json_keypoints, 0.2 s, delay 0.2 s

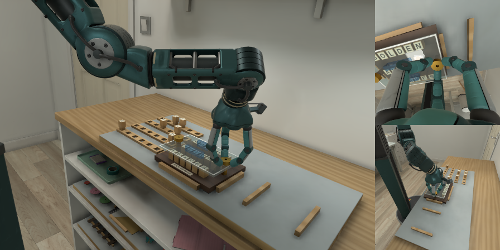R 195 -467 84, -1 0 -100, -99 -16 1, 22, tips 0 -20 152, 16 10 152, -16 9 152. Base. Camera -396 -437 402, 92 11 -37, 14 -99 6
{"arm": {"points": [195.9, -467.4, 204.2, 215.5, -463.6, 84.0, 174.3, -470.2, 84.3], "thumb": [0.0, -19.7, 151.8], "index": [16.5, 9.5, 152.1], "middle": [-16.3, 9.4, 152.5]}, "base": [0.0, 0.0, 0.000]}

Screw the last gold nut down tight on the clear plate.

{"arm": {"points": [195.7, -465.5, 204.9, 205.3, -474.5, 84.9, 185.6, -456.2, 85.0], "thumb": [0.0, -13.1, 149.3], "index": [8.5, 5.5, 149.1], "middle": [-8.0, 4.2, 148.3]}}
